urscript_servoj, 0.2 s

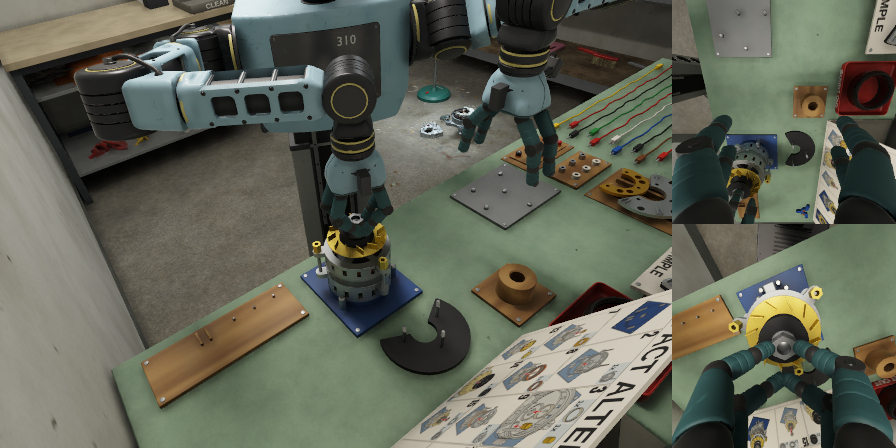R joints 100 18 -92 101 -81 89 164, 404 6 166, 0 0 -100, -15 99 0, 16, tips 18 -16 129, 19 16 130, -19 5 126, -19 -4 126. L joints 131 64 -111 122 -67 95 85, 379 238 240, 0 0 -100, 87 49 0, 109, tips 19 63 132, 19 -62 132, -19 -63 131, -19 62 131. Torso joints 701. Base. Camera 917 -51 611, -76 3 -65, 11 99 -9
servoj([1.7489, 0.3152, -1.6027, 1.7672, -1.4051, 1.5575, 2.8683]) # right
rq_move(217) # right
set_thumb([0.018, -0.016, 0.129]) # right
set_index([0.019, 0.016, 0.130]) # right
set_middle([-0.019, 0.005, 0.126]) # right
set_ring([-0.019, -0.004, 0.126]) # right
servoj([2.2908, 1.1206, -1.9433, 2.1352, -1.1696, 1.6568, 1.4836]) # left
rq_move(6) # left
set_thumb([0.019, 0.063, 0.132]) # left
set_index([0.019, -0.062, 0.132]) # left
set_middle([-0.019, -0.063, 0.131]) # left
set_ring([-0.019, 0.062, 0.131]) # left
set_torso([0.701])
set_base([0.000, 0.000, 0.0000])

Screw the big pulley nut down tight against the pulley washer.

servoj([1.7487, 0.3116, -1.5983, 1.7641, -1.4035, 1.5623, 2.8245]) # right
rq_move(247) # right
set_thumb([0.018, -0.012, 0.128]) # right
set_index([0.019, 0.008, 0.127]) # right
set_middle([-0.019, -0.001, 0.123]) # right
set_ring([-0.019, 0.001, 0.123]) # right
rq_move(7) # left
set_index([0.019, -0.063, 0.132]) # left
set_ring([-0.019, 0.063, 0.131]) # left
set_base([0.000, 0.000, -0.0002])
